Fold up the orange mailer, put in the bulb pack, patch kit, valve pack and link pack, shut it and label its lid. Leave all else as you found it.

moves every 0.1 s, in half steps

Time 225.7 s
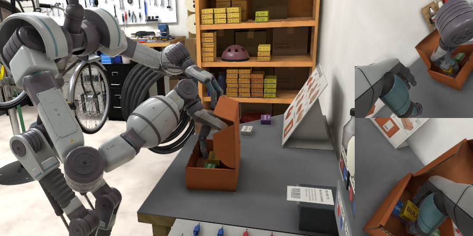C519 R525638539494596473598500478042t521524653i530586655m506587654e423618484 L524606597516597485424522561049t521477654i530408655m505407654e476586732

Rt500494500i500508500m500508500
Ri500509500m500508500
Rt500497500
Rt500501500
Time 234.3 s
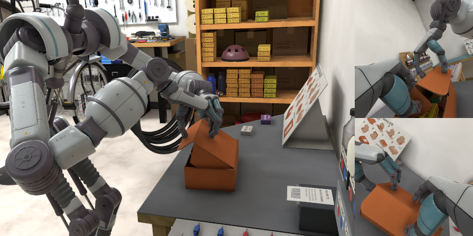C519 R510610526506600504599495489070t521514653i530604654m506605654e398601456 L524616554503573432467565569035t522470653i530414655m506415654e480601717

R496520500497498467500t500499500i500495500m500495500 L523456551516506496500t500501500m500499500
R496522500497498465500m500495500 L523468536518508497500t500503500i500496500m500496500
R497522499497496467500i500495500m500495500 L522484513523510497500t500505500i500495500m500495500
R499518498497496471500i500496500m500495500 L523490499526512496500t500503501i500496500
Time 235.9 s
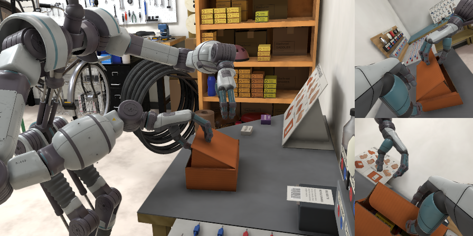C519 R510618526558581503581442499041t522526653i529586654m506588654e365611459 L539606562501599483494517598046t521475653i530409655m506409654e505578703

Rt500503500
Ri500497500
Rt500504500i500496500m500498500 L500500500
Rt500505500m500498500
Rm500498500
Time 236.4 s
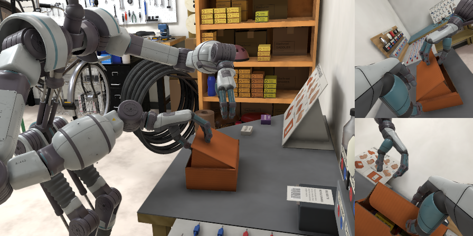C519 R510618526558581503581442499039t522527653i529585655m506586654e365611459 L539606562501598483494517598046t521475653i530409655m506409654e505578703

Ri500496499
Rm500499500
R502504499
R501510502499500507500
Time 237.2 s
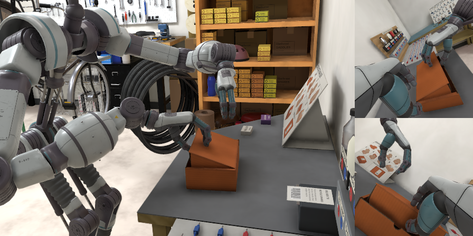C519 R509621527549587502587451498039t522526653i529585654m506586655e368610457 L539606562501599483494517598046t521475653i530409655m506409654e505578703

R492514507501502534500t500500499i500501500m500499500
R494510507500502539500t500500499 L500500500
R496510506499502541500t500501500
R496508506499502541500t500499500
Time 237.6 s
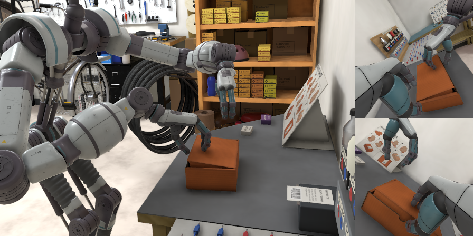C519 R507624528527596501596473497040t522526653i529585654m506587655e380606455 L539605562501599483494517598046t521475653i530409655m506409654e505578703

R496510506499504539500t500497500i500502500m500501499
R495510504499504539500t500498500
R495510504500504537500i500502500
R497506503500502526500
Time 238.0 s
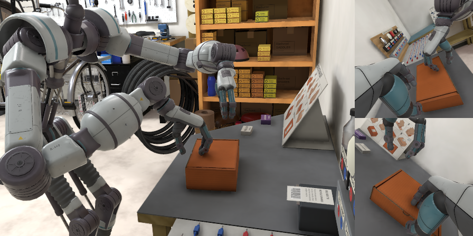C519 R504626528501600500600499494044t521524653i529588655m505588654e394605457 L539605562501599483494517598046t521475653i530409655m506409654e505578703

hold
hold
hold
hold
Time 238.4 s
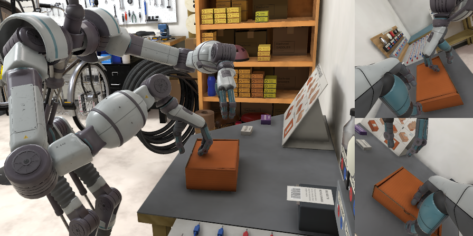C519 R504626529496600500600504494044t522524653i529589654m505588654e397604457 L539605562501598483494517598046t521475653i530409655m506409654e505578703

Re500484489
Re505462474
Re508446467
Ri500499500e510444466
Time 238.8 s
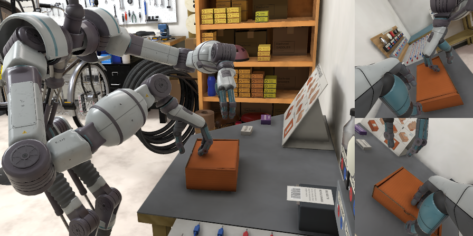C519 R504626529496600500600504494044t522524653i529588654m505588654e398598454 L539606562501598483494517598046t521475653i530409655m506409654e505578703

Re509444468
R500502500e510444470
Ri501499500e510444472
Re511444474
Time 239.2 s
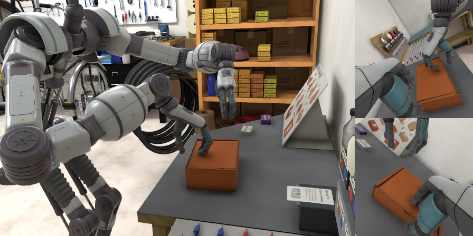C519 R504626529496600500600504493044t522524653i529588654m505588654e400587448 L539605562501598483494517598046t521475653i530409655m506409654e505578703

R501502502e513446478
R501502502i500499500e513446480
Re514446481
Re509458486
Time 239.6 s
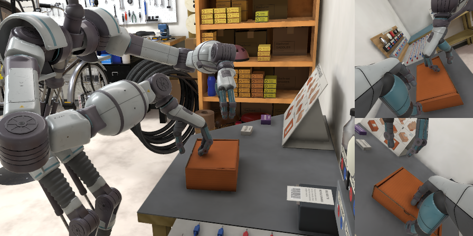C519 R504626529496600500600504493043t522524653i530587654m505588654e403576444 L539606562501598483494517598046t521475653i530409655m506409654e505578703

hold
hold
hold
hold
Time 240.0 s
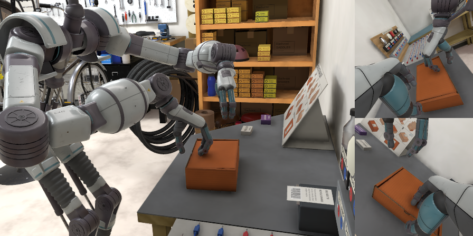C519 R504626529496600501600504493043t522524653i530587654m505588654e403573443 L539606562501598483494517598046t521475653i530409655m506409654e505577703

R501468497500500500500t500502500i500499500m500499500 Lt500499500i500503499m500502500
R504436494499500498500t500506500i500496500m500496500 Lt500495500i500506499m500505500
R513430480497500488500t500505500e492466486 Lt500492500i500509500m500508500
R523458461497500482500t500505500i500496500m500496500 Lt500489500i500510500m500510500
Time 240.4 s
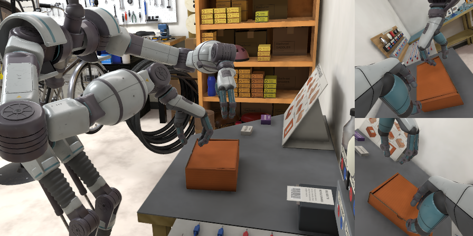C519 R506616526501600499600499493035t522529653i530584654m506584654e403570441 L539605562501598483494517598034t521470653i530416654m506415654e505577703

R534486439497502471500t500504500i500497500m500496500 Lt500498500i499500500m500501500
R542502427497504465500t500504500 Lt501488497i500506498m500504499
R546512421498504462500t500504500 Lt500501500i500502500m500502500
R548512420497502460500i500498500 Lt500498501m500504501
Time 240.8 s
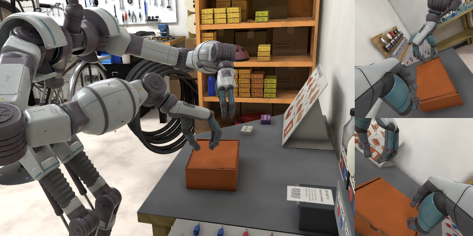C519 R514616514520598498598479492028t522533653i530581654m506581654e392570438 L539605562501598483494517598021t522461652i530421653m506419654e505578703

R547512419495502461500t500509498i500493499m500497500e439514492 Li500501501m500503501
R548514420494504459500t499501500i500500501m500500501e447518497 Lt500498500i500501500m500501500
R548514420494504459500i500502500 Lt501485496i500510498m500506498
R548516420496504458500m500502500 Lt500497499i500501500m500501499
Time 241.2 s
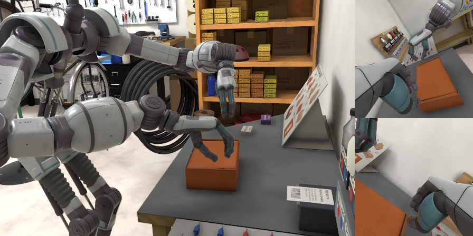C519 R525618498545589494589454491023t521536653i530580655m506580655e382573438 L539605562501598483494517598017t522460652i530423654m506422654e505577703

R547516419497504460500 Lt499502501i500498501m500499500
R548516420496502458500t500499500 Lt499507502
R550514420494502459500
R548518420494504459500e482588542
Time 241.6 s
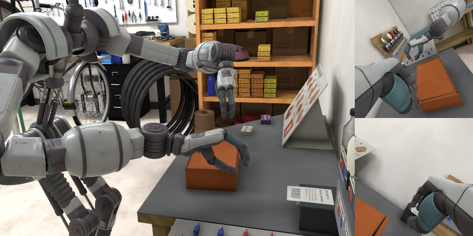C519 R536620480569572491571430492026t521535653i530581654m506582654e375584442 L539605562501598483494517598020t521462653i530422655m506422654e505578703

R547516423495504461500
R545516428496504463500
R542520438496504469500
R538524450497504475500e514612583
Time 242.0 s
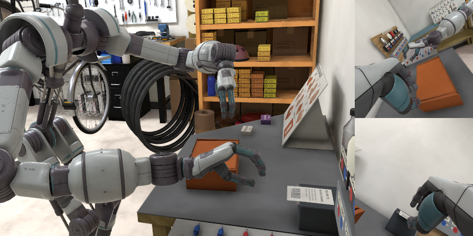C519 R546622466583554488554416493027t521535653i530581654m506582654e375604453 L539605562501598483494517598020t521462653i530422655m506422654e505578703

R539524458498504479500e527588573
R550534469499502486500e547556552
R563542479e564530537
R550536491
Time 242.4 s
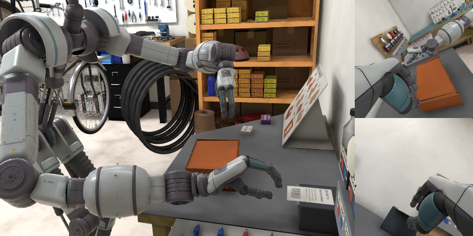C519 R557629461587548487547412493027t521534653i530581654m506582654e383616464 L539605562501599483494517598020t521462653i530422655m506422654e505578703

R525516497
hold
hold
hold
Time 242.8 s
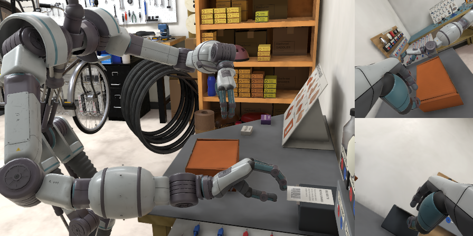C519 R558630460587547486547412493027t521535653i530581654m506582654e386617465 L539605562501598483494517598020t521462653i530422655m506422654e505578703

hold
hold
L501500502
R500500500 L501500502
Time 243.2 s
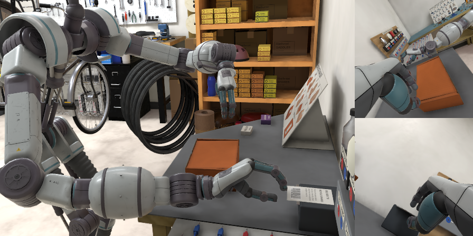C519 R558630460587548486547412493027t521535653i530581654m506582654e386617465 L539606562501598483494517598020t521462653i530422655m506422654e505578703

hold
hold
R518502497t500502500i500499500m500498500
R535504495499502498500t500501500i500501500m501500500
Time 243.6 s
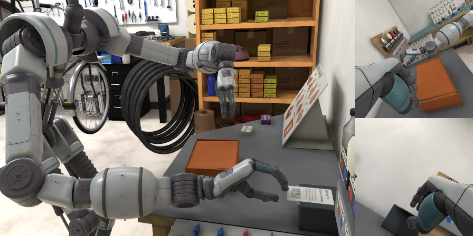C519 R560630460587547486547412493025t521535653i530581654m506581654e387617466 L539605562501598483494517598020t521462653i530422655m506422654e505578703

R545504495t501505499i500498500m500499500
R543504494t500502500m500498500
R538500493i501500500m500499500
R533500496t500504499i500498499m500498499
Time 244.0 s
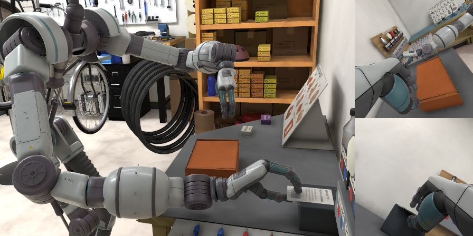C519 R569631459587547486546412493022t521538653i530580654m506579654e396616467 L539606562501599483494517598020t521462653i530422655m506422654e505578703

R520498496t500500501i500499500m500499500
Rt500502500
Rt500505499i500497500m500498500
Rt500501500i500500501m500498500
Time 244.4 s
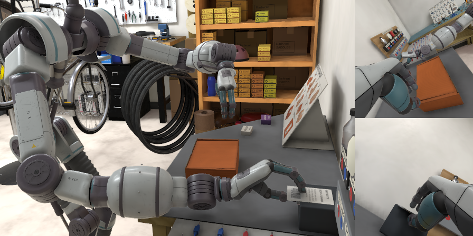C519 R570630458587547485546412493016t522542652i530577654m506578654e399615467 L539606562501598483494517598020t521462653i530422655m506422654e505578703

Rt500503500i500497500m500496500
Rt500501501i500497501m500496501
Rt500503500i500495500m500496500
Rt500503500i500495500m500495500
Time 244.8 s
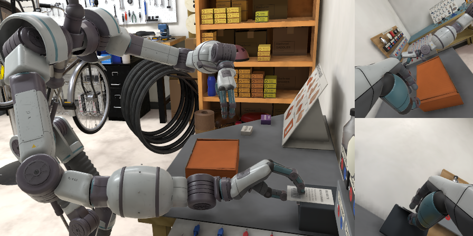C519 R570630458587547485546412493010t522543653i530574655m506573654e399615467 L539606562501598483494517598020t521462653i530422655m506422654e505578703

Rt500504500i500494500m500495500
Rt500499500i500494500m500495500
Ri500494500m500495500
Rt500501500i500498500m500499500
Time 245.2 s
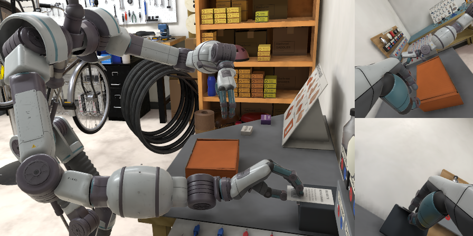C519 R570630458587547485546412493004t522543653i530567655m506567655e399615467 L539606562501598483494517598020t521462653i530422655m506422654e505578703

Rt500506499i500497499m500500499
Rt501511497i500496497m500499498
Rt501513496i500493497m500497498
hold
hold
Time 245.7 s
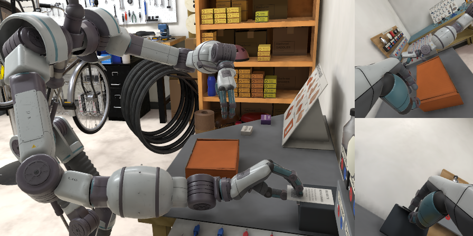C519 R570631458587547485546412493000t522546653i530566654m506567653e399615467 L539606562501598483494517598020t521462653i530422655m506422654e505578703

hold
hold
R501498502
hold
R499498503
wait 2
R500470500
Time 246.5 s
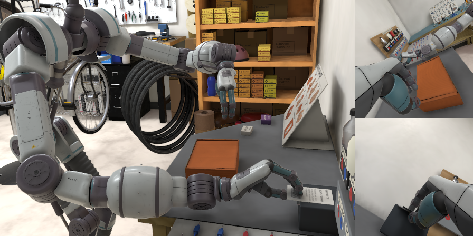C519 R570630458587547485546412493000t521546653i530566654m506567653e398615468 L539606562501598483494517598020t521462653i530422655m506422654e505578703

R500442500
R499418498i499497499
R496420501t501511497m500500501e497488486
R495434504i500497499m500498500e496468467
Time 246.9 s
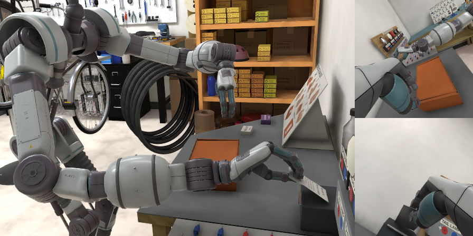C519 R570616459587547486546412493000t522547652i529564653m506566653e397615467 L539605563501598483494517598020t521462653i530422655m506422654e505578703

R494438507t501508498i500495498e493454455
R486446519t501509498m500497499e486454454
R472458537500498500500i500494498e475462460
R455476559500496500500e462476470
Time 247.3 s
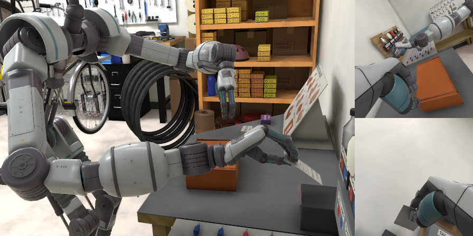C519 R566606464587546486546411493000t522547653i530563653m506566654e395607458 L539606562501598483494517598020t521462653i530422655m506422654e505578703

R442486575501496497500t501510497m501496498e454488482
R435500586501496497500
R435498586499496498500
R435502586500494500500e457504494
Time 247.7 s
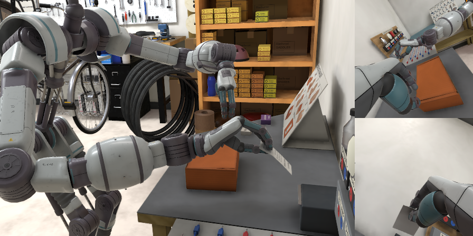C519 R553605481588546488545411494000t522547653i530563654m506565653e385605456 L539606562501598483494517598020t521462653i530422655m506422654e505578703

R435498586499494498500e459502495
R435498586e462504498
R435498586499496498500e464506502
R435500586500494500500e467510504
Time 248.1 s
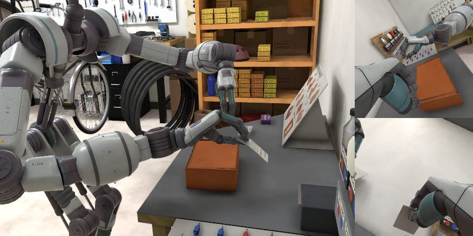C519 R540604498589545491545411496000t522547653i530563654m506565653e377606455 L539606562501598483494517598020t521462653i530422655m506422654e505578703

R437498585e468512506
R437500585499496498500e471514509
R437498585501496497500e474514510
R435502586501494497500i499493497e475516512
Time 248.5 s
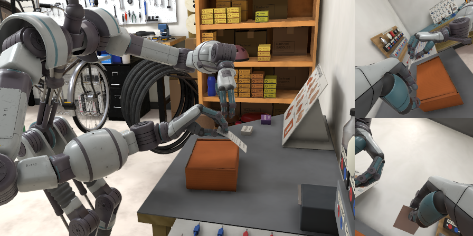C519 R527604516590544493544410496000t522547653i530563654m506565653e371609457 L539606562501598483494517598020t521462653i530422655m506422654e505578703

R440502580
R459524553499496498500
R481546523499498496500
R492558501500500496500e477524522
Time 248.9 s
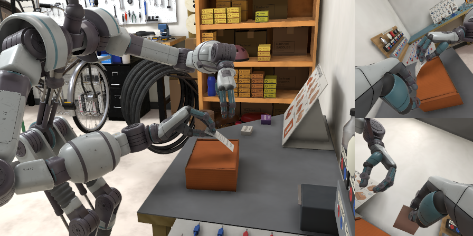C519 R520608525590543495543410498000t522547653i530563653m506565653e366613461 L539605562501598483494517598020t521462653i530422655m506422654e505578703

R489554500500500494500e476520520
R483546500500500494500e474516517
R480544504500500494500e474516517
R482538503500500496500
